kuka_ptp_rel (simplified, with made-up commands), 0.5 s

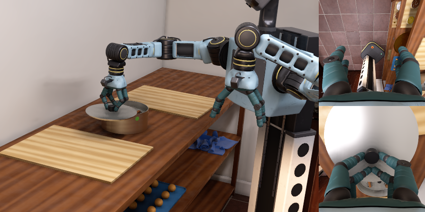R joints 64 70 -62 101 82 -94 84, 467 -370 914, 1 -1 -100, 56 -83 1, 24, tips 19 -20 131, 19 20 131, -19 6 126, -19 -7 127. L joints 125 74 -98 107 -72 112 -15, 402 348 1107, -1 0 -100, 63 -78 0, 112, tips 19 66 131, 19 -66 131, -19 -66 131, -19 66 131. Torso joints 664. Base. Camera 1209 1389 1536, -45 -84 -30, -89 45 6

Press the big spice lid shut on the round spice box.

R: PTP_REL {A1 -5.95, A2 27.42, A3 -1.98, A4 17.46, A5 8.72, A6 12.38, A7 -6.58}
R: GRIP(9.5)
R: SET_thumb({thumb_x 0.0, thumb_y -3.1, thumb_z 0.5})
R: SET_index({index_x 0.0, index_y 3.8, index_z 1.2})
R: SET_middle({middle_x 0.0, middle_y 3.3, middle_z 1.4})
R: SET_ring({ring_x 0.0, ring_y -3.0, ring_z 1.0})
L: PTP_REL {A1 -0.11, A2 -0.20, A3 -0.07, A4 -0.29, A5 -0.06, A6 -0.08, A7 -0.13}
